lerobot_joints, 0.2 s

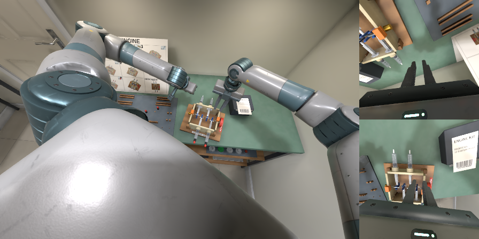R joints 73 -3 -96 78 -101 81 65, 538 148 131, -8 3 -100, 30 -95 -5, 21. L joints 56 64 -91 128 27 -73 90, 525 349 122, 49 10 -87, -22 98 -1, 21. Torso joints 857. Base. Head 42 63. Camera 104 45 762, 34 30 -89, 66 -75 0
{"right_j1.pos": 73.4, "right_j2.pos": -2.7, "right_j3.pos": -95.8, "right_j4.pos": 77.9, "right_j5.pos": -101.0, "right_j6.pos": 80.9, "right_j7.pos": 64.5, "right_grip.pos": 17, "left_j1.pos": 56.4, "left_j2.pos": 63.9, "left_j3.pos": -91.3, "left_j4.pos": 128.1, "left_j5.pos": 26.7, "left_j6.pos": -72.5, "left_j7.pos": 90.2, "left_grip.pos": 17, "t1.pos": 857.3, "forward.pos": 0.0, "left.pos": 0.0, "turn_left.pos": 0.0, "pan.pos": 41.7, "tilt.pos": 62.8}

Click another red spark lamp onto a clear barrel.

{"right_j1.pos": 72.8, "right_j2.pos": -3.8, "right_j3.pos": -101.7, "right_j4.pos": 88.2, "right_j5.pos": -117.2, "right_j6.pos": 75.6, "right_j7.pos": 75.6, "right_grip.pos": 17, "left_j1.pos": 48.7, "left_j2.pos": 68.7, "left_j3.pos": -90.4, "left_j4.pos": 131.1, "left_j5.pos": 12.5, "left_j6.pos": -70.0, "left_j7.pos": 103.1, "left_grip.pos": 17, "t1.pos": 857.3, "forward.pos": 0.2, "left.pos": -0.1, "turn_left.pos": 0.0, "pan.pos": 41.6, "tilt.pos": 62.8}
